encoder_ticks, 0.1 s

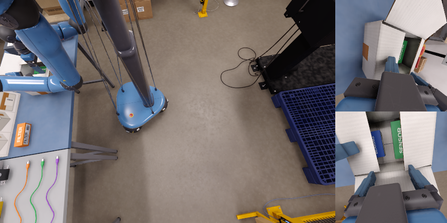R joints -31 6 112 -5 -111 30, 429 -24 989, 14 -1 -99, 0 -100 1, 94. L joints -2 7 99 38 -92 12, 511 61 975, 17 -62 -77, 0 -78 63, 0. Torso joints 786. Base. Camera -276 674 1692, -2 -33 -94, -98 17 -4
1691,2115,3325,1991,782,2384,94,2020,2124,3179,2475,1005,2182,0,786,0,0,2048

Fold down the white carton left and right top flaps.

1692,2119,3318,2001,776,2399,94,2023,2146,3200,2470,962,2128,0,786,0,0,2048
